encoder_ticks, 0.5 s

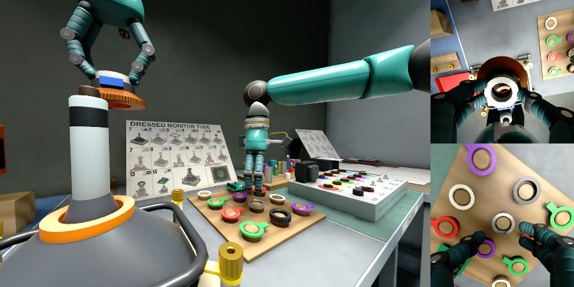R joints 108 61 -74 97 92 -87 -91, 544 -163 72, 0 0 -100, -87 50 0, 46, tips 0 -32 145, 12 31 146, -12 31 146. L joints 144 66 -80 103 -59 100 -11, 445 125 303, 1 1 -100, 15 -99 0, 38, tips 0 28 145, 12 -27 146, -12 -28 147. Torso joints 365. Base. Head -7 2. Camera 183 -11 196, 99 -12 -4, -12 -99 0
3279,2746,1211,3148,3098,1053,1018,46,0,-32,145,12,31,146,-12,31,146,3683,2803,1139,3224,1374,3185,1928,38,0,28,145,12,-27,146,-12,-28,147,365,0,0,2048,1969,2072

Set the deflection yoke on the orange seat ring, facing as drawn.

3278,2747,1211,3149,3098,1053,1018,47,0,-32,146,12,32,146,-12,32,146,3695,2782,1150,3248,1394,3173,1983,24,0,9,139,12,-12,142,-12,-13,143,365,0,0,2048,1970,2072
